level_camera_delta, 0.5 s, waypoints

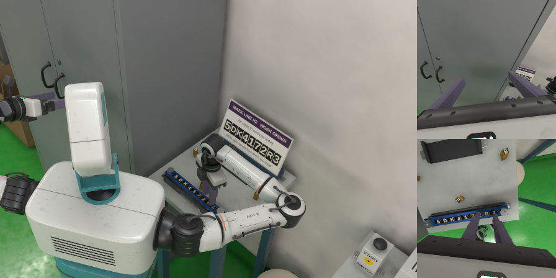R 67 1318 1000, 0 100 0, 47 0 -88, 37. L -404 1001 1134, 57 37 73, 82 -34 -47, 128. Base. Camera 1405, 4 72 70, 100 -5 0

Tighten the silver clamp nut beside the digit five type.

R462500537500386500500 L500500500 B500500500
